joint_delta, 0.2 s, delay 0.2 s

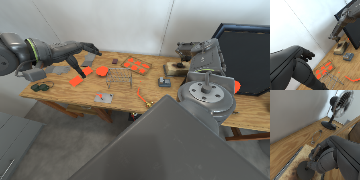R joints 72 74 -118 42 69 -48 129, 339 -818 931, 27 -27 -93, -62 -78 4, 6, tips 13 27 104, 21 46 106, 5 46 105, -8 36 47, -18 35 43. L joints 113 33 -96 118 103 -29 16, 402 -89 1248, -1 -38 -93, -29 89 -36, 81, tips 13 10 103, 18 -89 104, 3 -90 105, -11 -90 102, -24 -88 86. Torso joints 816. Base. Head -40 57. Camera 107 -48 1473, 41 -35 -84, -64 -77 0

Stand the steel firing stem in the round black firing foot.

R471481502471522517497494t503514495i497489496m500496498r500499500l500500500
